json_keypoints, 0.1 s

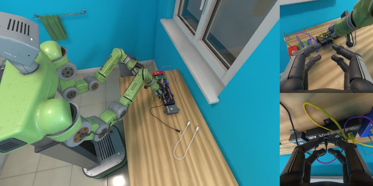R 670 4 87, 52 -29 -80, 52 85 3, 9, tips 18 -14 145, 18 10 144, -18 11 145, -18 -11 145. L 586 186 180, 55 -63 -55, -75 -66 0, 28, tips 18 22 147, 18 -22 147, -18 -22 147, -18 22 147. Base. Camera 263 -497 924, 23 55 -80, 91 -42 -3
{"right": {"points": [606.6, 38.9, 183.0, 662.1, -8.4, 86.6, 677.0, 16.0, 87.4], "thumb": [18.4, -14.2, 145.4], "index": [18.4, 10.3, 144.1], "middle": [-18.4, 11.3, 144.8], "ring": [-18.4, -10.8, 144.6]}, "left": {"points": [520.4, 262.1, 245.1, 568.5, 170.6, 179.6, 604.4, 201.9, 179.6], "thumb": [18.4, 22.0, 146.9], "index": [18.4, -21.6, 147.0], "middle": [-18.4, -22.1, 146.8], "ring": [-18.4, 22.5, 146.6]}, "base": [0.0, 0.0, 0.000]}

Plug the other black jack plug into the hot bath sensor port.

{"right": {"points": [576.5, 38.0, 231.8, 628.6, -6.4, 130.4, 656.5, 31.6, 139.4], "thumb": [18.4, -22.4, 147.0], "index": [18.4, 22.1, 146.9], "middle": [-18.4, 22.2, 146.6], "ring": [-18.4, -22.5, 146.9]}, "left": {"points": [532.6, 192.8, 246.3, 586.2, 103.0, 182.9, 620.6, 136.1, 182.9], "thumb": [18.4, 22.1, 146.9], "index": [18.4, -21.7, 147.0], "middle": [-18.4, -22.5, 146.6], "ring": [-18.4, 22.7, 146.8]}, "base": [-0.1, -0.1, 0.001]}
